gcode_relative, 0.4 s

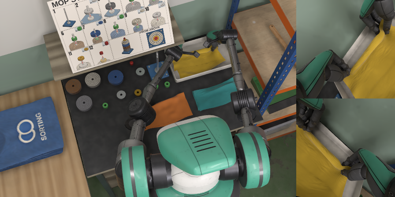R 707 -226 32, -15 -4 -99, 94 30 -15, 0, tips 15 41 125, 24 52 126, 4 51 126, -12 47 122, -28 49 109. L 700 -52 35, 5 0 -100, -97 24 -5, 0, tips 14 -43 124, 21 -49 125, 3 -51 127, -13 -47 121, -27 -49 109. Base. Camera -278 143 1709, 41 -1 -91, -12 -99 -4

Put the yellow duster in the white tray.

T1 G91 G1 X7.1 Y-2.8 Z-3.1 A0.5 B-3.3 C0.0 S0.0
T2 G91 G1 X8.5 Y-3.2 Z-1.2 A0.6 B-3.6 C-0.1 S0.0
